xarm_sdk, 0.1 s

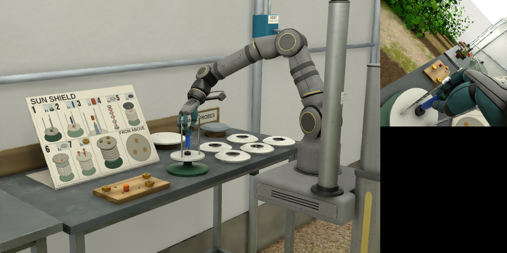R 431 212 974, -5 13 -99, -6 99 13, 8, tips 13 27 104, 19 48 105, 4 46 105. Base. Camera -687 1350 1355, 68 -70 -22, -72 -70 0
arm.set_servo_cartesian([430.8, 212.0, 973.7, 172.3, -2.4, -176.1])
arm.set_gripper_position(84)
arm.move_thumb(13.2, 26.6, 104.2)
arm.move_index(18.9, 48.4, 105.1)
arm.move_middle(4.0, 46.0, 105.1)
base.move(0.0, 0.0, 0.0)

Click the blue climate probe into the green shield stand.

arm.set_servo_cartesian([431.6, 211.8, 970.2, 172.8, -1.0, -176.2])
arm.set_gripper_position(0)
arm.move_thumb(16.6, 42.6, 99.1)
arm.move_index(17.3, 37.1, 100.3)
arm.move_middle(3.5, 42.1, 102.9)
base.move(0.1, -0.1, 0.0)
